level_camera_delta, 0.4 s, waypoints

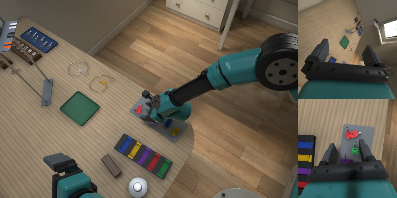R -50 821 408, -65 69 31, 36 -7 93, 60. L -229 463 66, -75 44 49, 13 -63 77, 94. Camera 878, -4 87 50, 100 5 0

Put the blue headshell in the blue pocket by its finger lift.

R566512469492510499500 L500500500
